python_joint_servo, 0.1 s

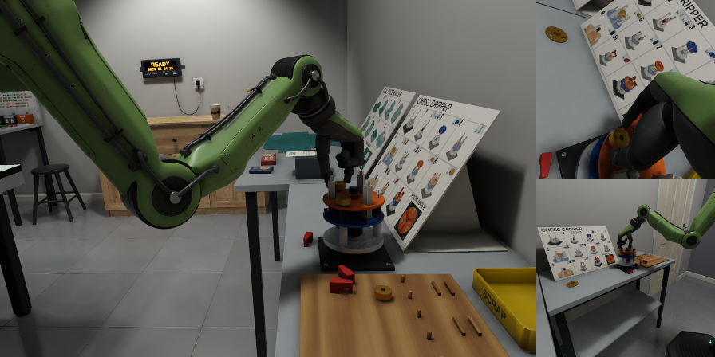R joints 21 3 103 -88 -2, 575 -181 143, 0 -7 -100, 100 2 -1, 18, tips 15 23 125, 15 70 126, 6 43 74, -10 40 66. Torso joints 765. Base. Camera 55 -676 352, 56 78 -27, 81 -59 -5
arm.servo_j([0.372, 0.047, 1.800, -1.531, -0.043])
arm.gripper.move(0.018)
arm.move_thumb(0.015, 0.023, 0.125)
arm.move_index(0.015, 0.070, 0.126)
arm.move_middle(0.006, 0.043, 0.074)
arm.move_ring(-0.010, 0.040, 0.066)
torso.move(0.765)
base.move(0.000, 0.000, 0.000)

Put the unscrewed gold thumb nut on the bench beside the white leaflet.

arm.servo_j([0.365, 0.047, 1.792, -1.514, -0.043])
arm.move_index(0.015, 0.070, 0.125)
